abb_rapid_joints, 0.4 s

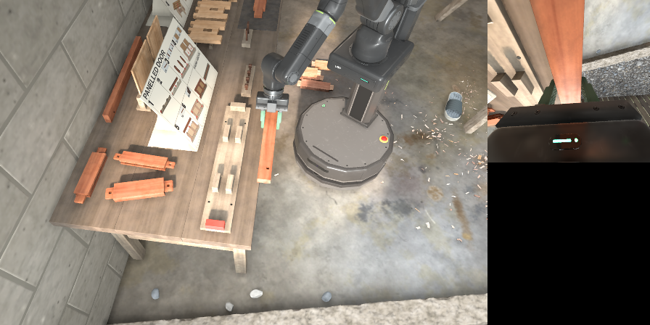R joints 6 50 79 18 38 -52, 644 -78 848, 27 17 -95, -54 84 0, 45. Torso joints 445. Base. Camera 1325 394 1849, -41 -37 -83, -65 76 -2
MoveAbsJ [5.7,49.6,79.3,18.3,37.8,-51.6], vmax, fine, tool0;
g_MoveTo 44.8;
Set_torso [445.2];
Set_base [0.0,0.0,0.0];

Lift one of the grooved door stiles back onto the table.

MoveAbsJ [8.3,51.9,76.9,18.9,38.3,-54.5], vmax, fine, tool0;
g_MoveTo 34.8;
